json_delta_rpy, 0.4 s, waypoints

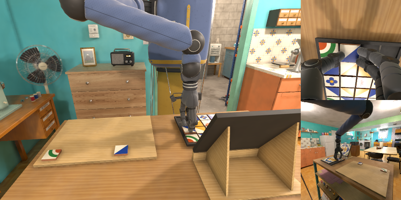R 575 67 901, -1 5 -100, -97 -24 0, 28, tips 0 -26 177, 15 24 178, -15 24 178. Camera 1231 0 1296, -91 -15 -39, -16 99 -2

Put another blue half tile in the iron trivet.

{"arm": {"position": {"x": 0.1, "y": -0.4, "z": -6.4}, "grip": 0.09, "thumb": {"thumb_x": 0.0, "thumb_y": 15.3, "thumb_z": -5.1}, "index": {"index_x": 0.0, "index_y": -11.5, "index_z": -3.4}, "middle": {"middle_x": 0.0, "middle_y": -11.3, "middle_z": -3.4}}}
